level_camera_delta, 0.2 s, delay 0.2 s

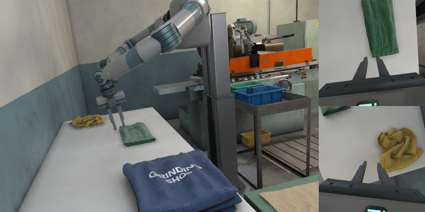R -395 335 1753, -2 98 -19, -98 2 21, 41. L -238 356 1171, 10 98 16, 97 -13 21, 32. Base. Camera 1287, -3 23 97, 99 11 0

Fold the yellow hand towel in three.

R481501514504534497503 L500500500500500500500 B500500500
